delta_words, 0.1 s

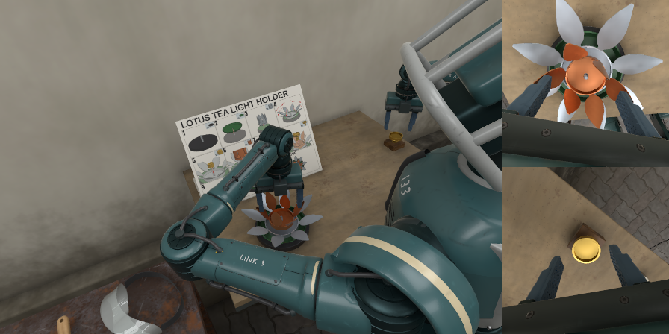R 449 627 900, -1 100 0, 95 1 -31, 65. L 11 605 554, -1 100 -1, 100 1 6, 91. Base. Camera 1571, -7 64 76, 99 11 0

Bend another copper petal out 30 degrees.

L down 2 open 6 B500500500
